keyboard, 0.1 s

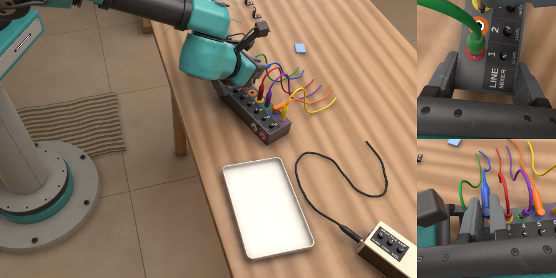R 128 620 693, 67 56 48, 57 2 -82, 12. L 85 712 728, 38 74 -55, -82 0 -57, 70. Camera 749, 2 79 61, 100 -3 0

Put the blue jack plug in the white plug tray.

R> d1 r12 s10 i2 e3 j1 x12 L> r2 x15
